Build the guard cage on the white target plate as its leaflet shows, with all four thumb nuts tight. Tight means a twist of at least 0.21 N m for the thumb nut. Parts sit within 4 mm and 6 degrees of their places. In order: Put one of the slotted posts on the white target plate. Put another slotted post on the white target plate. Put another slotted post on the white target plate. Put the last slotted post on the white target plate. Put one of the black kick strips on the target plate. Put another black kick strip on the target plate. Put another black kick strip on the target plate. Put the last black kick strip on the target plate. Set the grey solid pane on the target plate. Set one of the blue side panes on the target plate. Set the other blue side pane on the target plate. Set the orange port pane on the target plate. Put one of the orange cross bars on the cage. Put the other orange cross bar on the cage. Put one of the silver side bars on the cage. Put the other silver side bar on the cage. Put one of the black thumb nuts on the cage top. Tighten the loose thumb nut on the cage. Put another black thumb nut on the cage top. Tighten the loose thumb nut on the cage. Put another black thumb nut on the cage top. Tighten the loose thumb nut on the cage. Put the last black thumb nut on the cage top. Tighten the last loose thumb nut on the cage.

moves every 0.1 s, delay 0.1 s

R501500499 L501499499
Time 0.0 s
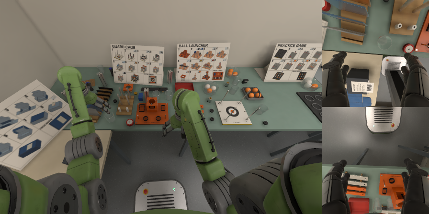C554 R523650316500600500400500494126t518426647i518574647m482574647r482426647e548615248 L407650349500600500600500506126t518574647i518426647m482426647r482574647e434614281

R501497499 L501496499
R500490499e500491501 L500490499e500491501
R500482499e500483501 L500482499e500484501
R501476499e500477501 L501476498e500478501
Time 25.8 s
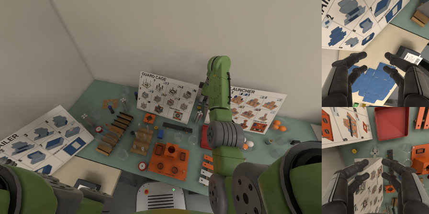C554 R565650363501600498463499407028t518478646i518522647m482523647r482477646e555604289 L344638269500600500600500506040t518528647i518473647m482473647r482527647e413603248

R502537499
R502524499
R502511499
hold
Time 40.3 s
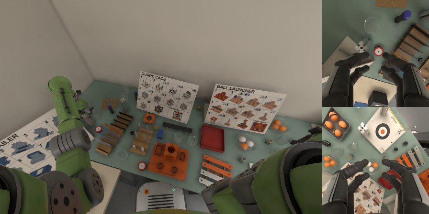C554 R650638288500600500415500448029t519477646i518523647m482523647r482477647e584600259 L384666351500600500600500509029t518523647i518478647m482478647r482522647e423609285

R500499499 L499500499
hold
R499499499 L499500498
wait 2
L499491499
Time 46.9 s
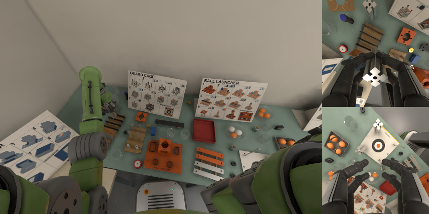C555 R651639286500600499415500448029t519477646i518523647m482523647r482477647e585600252 L424655353500600500599500512001t520507645i518491646m482491646r482510646e443606277

Li501531480m501531480r501468480 B487499477
Li502531480m502531480r502468480 B497500489
Li502531480m502531480r502468480 B503499487
Li502531480m502531480r502468480 B505497474
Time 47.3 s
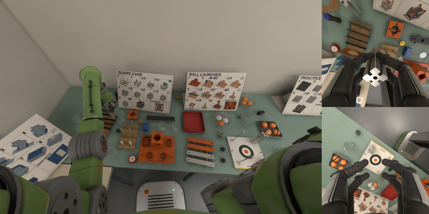C554 R650639289500600501415500448029t519477646i518523647m482523647r482477647e582601262 L423654356499600501599501512001t520507645i518491645m482491646r482510646e439607284

Lt497480489i502531480m502531480r502468480 B505494460
Li502531480m502531480r502468480 B506492448
Li502531480m502531480r502468480 B506490439
Li502531480m502531480r502468480 B506490432
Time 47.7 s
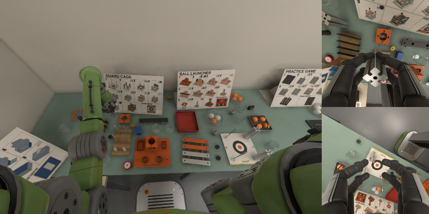C554 R651638287500600500415500448029t519477646i518523647m482523647r482477647e585600257 L424655354500600500599500512001t520508645i518491645m482491646r482510646e442606279

Li502531480m502531480r502468480 B507489428
Li502531480m502531480r502468480 B508489425
Li502531480m502531480r502468480 B508490427
Li502531480m502531480r502468480 B508491430
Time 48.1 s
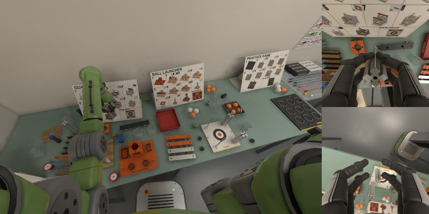C554 R650639288500600500415500448029t519477646i518523647m482523647r482477647e584601258 L423655355500600500599500512001t520508645i518491645m482491646r482510646e442607284

Li502531480m502531480r502468480 B507491437
Li502531480m502531480r502468480 B506491445
Li502531480m502531480r502468480 B504493456
Li502531480m502531480r502468480 B503495468
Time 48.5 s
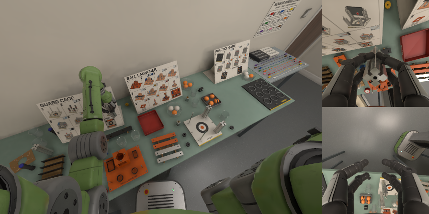C554 R650639287500600500415500448029t519477646i518523647m482523647r482477647e583600258 L423655354500600500599501512001t520508645i518491645m482491646r482510646e440606280

Li502531480m502531480r502468480 B502498481
Li502531480m502531480r502468480
Li502531480m502531480r502468480
Li502531480m502531480r502468480
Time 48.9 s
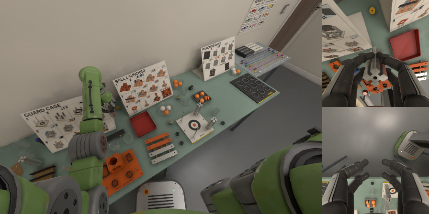C554 R650639288500600500415500448029t519477646i518523647m482523647r482477647e582600259 L423655355499600500599501512001t520508645i518491645m482491646r482510646e439607281

Li503531480m503531480r503468480
Li503532480m503531480r503468480
Li503532480m503531480r503468480
Li503531480m503531480r503468480
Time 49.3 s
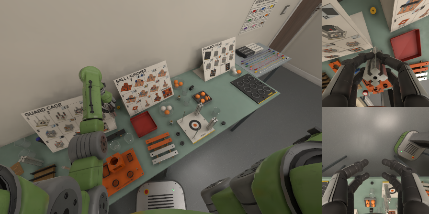C554 R650639288500600500415500448029t519477646i518523647m482523647r482477647e584600259 L424655355500600500599500512001t520508645i518491645m482491646r482510646e441606281

Li503531480m503531480r503468480
Li503532480m503531480r503468480
Li503532480m503531480r503468480
L502499498500501500500t497480489i503532480m503531480r503468480
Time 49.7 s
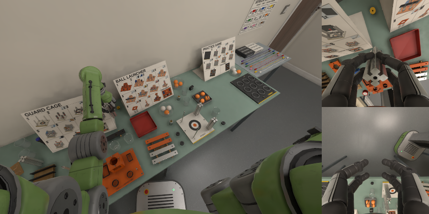C554 R650639288500600500415500448029t519477646i518523647m482523647r482477647e583600259 L423655355500600500599500512001t520508645i518491645m482491646r482510646e440606281

L511498497500505500500i503532480m503531480r503468480
L524496494500510500500i503532480m503531480r503468480
L541495491500517500500i503531480m503531480r503468480
L555494489500523500500i503532480m503531480r503468480
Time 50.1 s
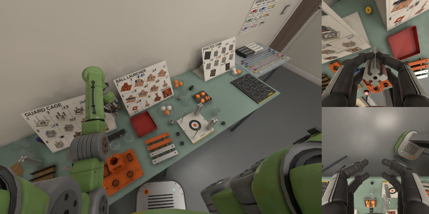C554 R650639288500600500415500448029t519477646i518523647m482523647r482477647e583600259 L429654354499600500600501504001t519508645i518491645m482491646r482510646e443607279

L561494487500526499500i503532480m503531480r503468480
L563494487500527499500i503532480m503531480r503468480e521502490
L564494487499527499500i503532480m503531480r503468479e521502493
L564494487499527499500i503532480m503531480r503468479e521499496
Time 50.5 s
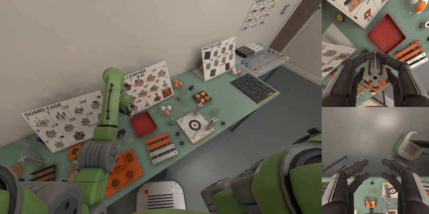C554 R650639288500600500415500448029t519477646i518523647m482523647r482477647e583601259 L451652350499600501596501473001t519508645i518491645m482491646r482510646e451607273

L564494487499527499500i503532480m503531480r503468480e521497498
L564494487499528499500i503532480m503531480r503468480e522497500
L564493487500527499500i503532480m503531480r503468480e523496503
L564493487500527499500i503532480m503531480r503468480e525496504
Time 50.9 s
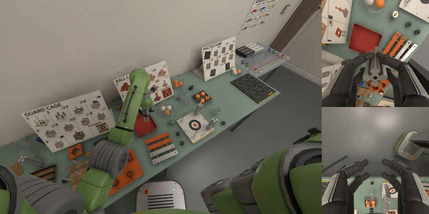C554 R650638288500600500415500448029t519477646i518523647m482523647r482477647e583600259 L482649344499600500574501432001t519508645i518491645m482491646r482510645e461606272

L564493487500527499500i504532480m504531481r503468480
L564494487499527499500i504532480m504531481r504468480
L564493487500527499500i504532480m504531481r504468480
L564493487500527499500t496480489i504532480m504531480r504468480
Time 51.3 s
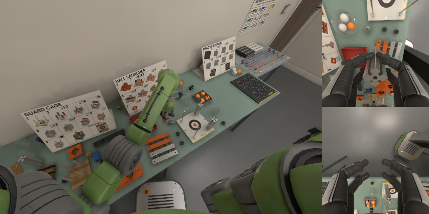C554 R650638288500600500415500448029t519477646i518523647m482523647r482477647e583600259 L511646338499600500541500409001t519508645i518491645m482491646r482510645e472604275

L563493487500527499500i504532480m504531481r504468480
L563494487500527499500i504532480m504531481r504468480
L561495488500526499500i504532480m504531481r504468480
L552498490500522498500i504532480m504531480r504468480
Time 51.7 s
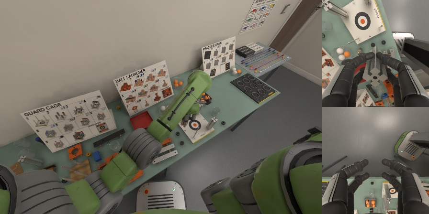C554 R650638288500600500415500448029t519477646i518523647m482523647r482477647e582600259 L539644333499600499501499400001t519508646i518491645m482491646r482510645e488599278

L536503492501516498500i504532480m504531480r504468480
L521505495501510498500i504532480m504531480r504468480
L508502497i504532480m504531481r504468480
L500499499i504532480m504531481r504468480e504508503
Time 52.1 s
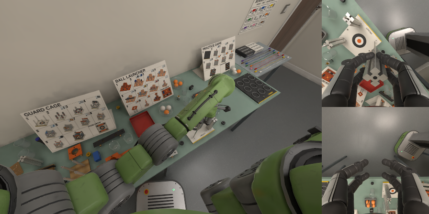C554 R649638288500600500415500448029t519477646i518523647m482523647r482477647e582600259 L556646330499600499476499403001t519508646i518491645m482491646r482510645e498596280

Li504532480m504531481r504468480
Li504532480m504531480r504468480
Li504532480m504531480r504468480
Li504532480m504531481r504468480
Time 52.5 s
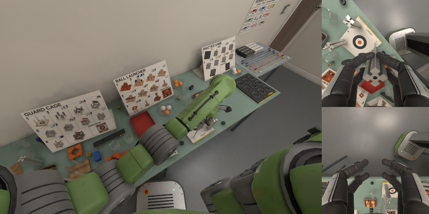C554 R650638288500600500415500448029t519477646i518523647m482523647r482477647e582600259 L557646330500600500475500403001t519508646i518491645m482491646r482510645e498596280

L500499499500501500500i504532480m504531481r504468480
L500499500501503500500i504532480m504531481r504468480
L500500500i504532480m504531481r504468480
L499502499i504532480m504531481r504468480
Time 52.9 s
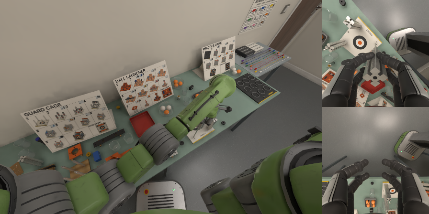C554 R650638288500600500415500448029t519477646i518523647m482523647r482477647e582600259 L557646330500600500473500404001t519508646i518491645m482491646r482510645e498597280

L499503498i504532480m504531481r504468480
L499504498i504532480m504531481r504468480
L499504499i504532480m504531481r504468480
L499505499i504532480m504531481r504468480
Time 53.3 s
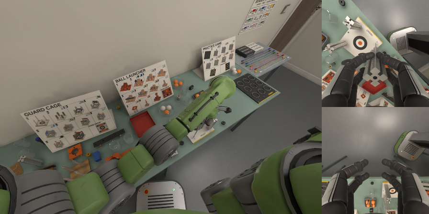C554 R650638288500600500415500448029t519477646i518523647m482523647r482477647e582600259 L557647330500600501473501404001t519508646i518491645m482491646r482510645e499598280

L499504499i504532480m504531481r504468480
L499504499i504532480m504531481r504468480
L498504498i504532480m504531481r504468480
L498503497i504532480m504531481r504468480
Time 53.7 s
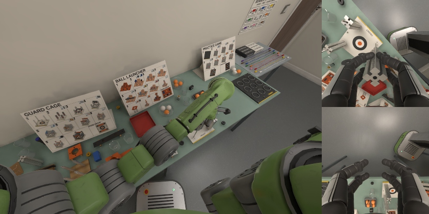C554 R650638288500600500415500448029t519477646i518523647m482523647r482477647e582600259 L557650330500600501472500404001t519508646i518491645m482491646r482510645e499599280

L499502498i504532480m504531481r504468480
L500501501i504532480m504531481r504468480
L499501501i504532480m504531481r504468480
L498501499i504532480m504531481r504468480
